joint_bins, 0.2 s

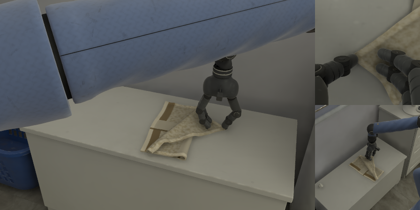R joints 100 47 -121 87 -67 8 33, 825 -441 485, 0 0 -100, -10 100 0, 33, tips 0 -28 176, 15 27 178, -15 27 178. Torso joints 347. Camera -103 -590 1120, 79 31 -53, 36 -93 0

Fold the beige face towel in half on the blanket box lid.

127 128 128 127 129 128 128 55 128 128 128 128 127 128 128 127 128 128
